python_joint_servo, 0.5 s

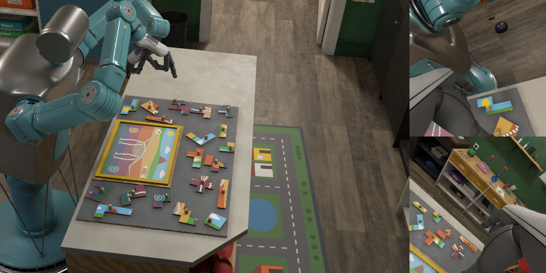R joints 139 17 -63 93 83 -115 73, 516 -54 383, 0 0 -100, 100 0 0, 72, tips 15 -12 123, 15 105 124, 6 44 75. L joints 147 56 -109 119 134 -102 -92, 402 275 180, 18 26 -95, 90 35 26, 72, tips 15 12 123, 15 -105 124, 6 -43 74. Torso joints 96. Base. Camera 766 -1509 1271, -5 79 -61, 99 10 6
right.servo_j([2.432, 0.291, -1.095, 1.621, 1.443, -2.008, 1.270])
right.gripper.move(0.072)
right.move_thumb(0.015, -0.012, 0.123)
right.move_index(0.015, 0.105, 0.124)
right.move_middle(0.006, 0.044, 0.075)
left.servo_j([2.564, 0.976, -1.910, 2.078, 2.330, -1.779, -1.608])
left.gripper.move(0.072)
left.move_thumb(0.015, 0.012, 0.123)
left.move_index(0.015, -0.105, 0.124)
left.move_middle(0.006, -0.043, 0.074)
torso.move(0.096)
base.move(0.000, 0.000, 0.000)

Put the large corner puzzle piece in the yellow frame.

right.servo_j([2.429, 0.292, -1.096, 1.624, 1.443, -2.007, 1.271])
right.move_index(0.015, 0.106, 0.124)
left.servo_j([2.592, 0.927, -2.089, 2.102, 2.453, -1.732, -2.041])
left.move_index(0.015, -0.106, 0.124)
left.move_middle(0.006, -0.044, 0.075)
